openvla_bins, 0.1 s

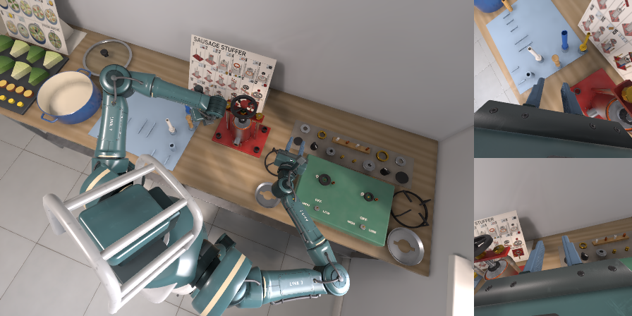R 230 -59 893, 37 -77 52, 93 36 -12, 35. L -156 -169 954, -43 0 90, 87 -26 41, 34. Base. Camera 1081, 2 -36 -93

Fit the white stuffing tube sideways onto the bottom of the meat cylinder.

141 130 121 129 132 135 82 114 132 137 143 122 112 79 128 128 128
